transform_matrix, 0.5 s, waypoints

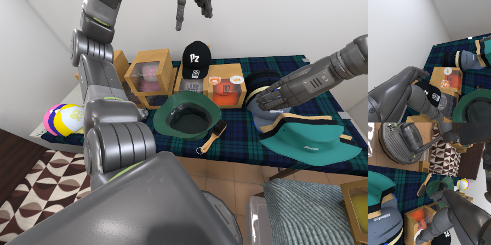R 500 153 248, 44 52 -73, -89 17 -41, 96, tips 15 -12 123, 21 106 124, 4 106 125, -13 107 122, -28 104 102. L 409 446 419, 0 0 -100, -100 0 0, 96, tips 15 12 123, 21 -106 124, 4 -106 125, -13 -107 122, -28 -104 102. Camera 118 67 554, 25 53 -81, 80 -58 -13
right matrix: 0.089 -0.895 0.437 0.500 -0.836 0.172 0.521 0.153 -0.542 -0.412 -0.733 0.248; gripper: 0.096; thumb: 0.015 -0.012 0.123; index: 0.021 0.106 0.124; middle: 0.004 0.106 0.125; ring: -0.013 0.107 0.122; little: -0.028 0.104 0.102
left matrix: 0.001 -1.000 -0.002 0.409 -1.000 -0.001 -0.002 0.446 0.002 0.002 -1.000 0.419; gripper: 0.096; thumb: 0.015 0.012 0.123; index: 0.021 -0.106 0.124; middle: 0.004 -0.106 0.125; ring: -0.013 -0.107 0.122; little: -0.028 -0.104 0.102

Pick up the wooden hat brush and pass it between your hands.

right matrix: -0.702 -0.683 0.203 0.489 -0.627 0.728 0.278 0.172 -0.337 0.067 -0.939 0.199
left matrix: 0.001 -1.000 -0.001 0.409 -1.000 -0.001 -0.001 0.446 0.001 0.001 -1.000 0.419
